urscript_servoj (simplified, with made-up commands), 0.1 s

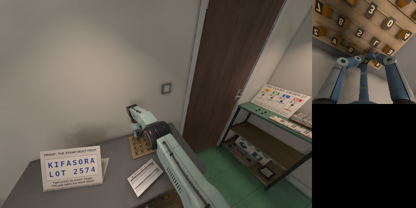R joints -9 67 36 -5 72 -80, 683 98 50, 0 -6 -100, -1 100 -6, 12, tips 0 -6 145, 15 8 146, -16 8 146. Torso joints 301. Base. Camera 54 178 726, 80 -31 -52, -36 -93 0
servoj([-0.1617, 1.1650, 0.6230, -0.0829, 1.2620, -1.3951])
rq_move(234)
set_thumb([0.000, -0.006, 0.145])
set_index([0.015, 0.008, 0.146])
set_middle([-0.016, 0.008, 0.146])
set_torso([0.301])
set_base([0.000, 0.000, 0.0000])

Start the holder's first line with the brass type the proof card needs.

servoj([-0.1649, 1.0697, 0.7684, -0.0826, 1.2143, -1.4112])
rq_move(255)
set_thumb([0.000, 0.001, 0.141])
set_index([0.002, 0.002, 0.140])
set_middle([-0.004, 0.003, 0.140])
